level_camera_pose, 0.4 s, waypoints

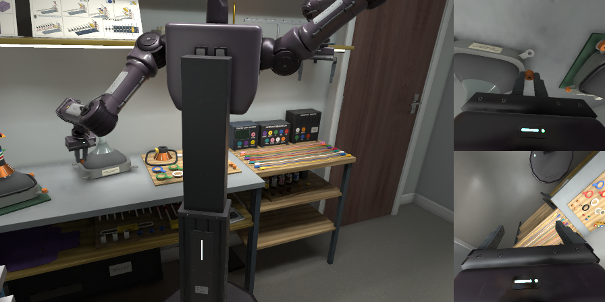R 358 155 1245, 0 100 0, -95 0 32, 110. L -626 536 1250, -23 94 25, -73 0 -69, 18. Base. Camera 661, 1 36 93, 100 -3 0
R589539561500600500405500532110 L343634563477594525427500431018 B500500500

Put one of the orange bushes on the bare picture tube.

L320635580474594522435500424000
